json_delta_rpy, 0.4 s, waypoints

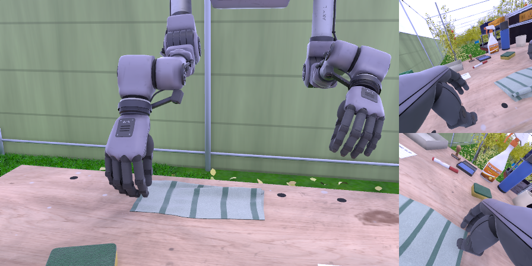R 657 -182 46, -14 10 -99, 99 -7 -15, 22, tips 15 28 124, 22 66 125, 5 66 126, -12 66 122, -32 66 109. L 552 194 107, 23 -36 -90, -97 1 -25, 50, tips 15 -14 124, 23 -80 125, 5 -79 125, -14 -80 122, -35 -79 110. Base. Camera 1318 25 359, -95 -14 -29, -14 99 -1

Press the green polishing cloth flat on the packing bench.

{"right": {"position": {"x": 3.8, "y": 0.4, "z": -4.0}, "rotation": {"roll": -1.0, "pitch": 0.3, "yaw": 0.5}, "grip": 0.15, "thumb": {"thumb_x": 0.0, "thumb_y": 5.0, "thumb_z": 0.0}, "index": {"index_x": 0.0, "index_y": -4.0, "index_z": 0.0}, "middle": {"middle_x": 0.0, "middle_y": -6.0, "middle_z": -1.0}, "ring": {"ring_x": 0.0, "ring_y": -5.0, "ring_z": 0.0}, "little": {"little_x": 1.0, "little_y": -4.0, "little_z": 0.0}}, "left": {"position": {"x": 0.1, "y": 0.1, "z": 0.1}, "thumb": {"thumb_x": 0.0, "thumb_y": -0.2, "thumb_z": 0.0}, "index": {"index_x": -0.3, "index_y": 0.3, "index_z": 0.4}, "middle": {"middle_x": 0.0, "middle_y": -0.7, "middle_z": -0.1}, "ring": {"ring_x": -0.2, "ring_y": 0.0, "ring_z": 0.0}, "little": {"little_x": 0.0, "little_y": -0.1, "little_z": 0.0}}, "base": {"forward": 0.0, "left": 0.2, "turn_left": 0.0}}
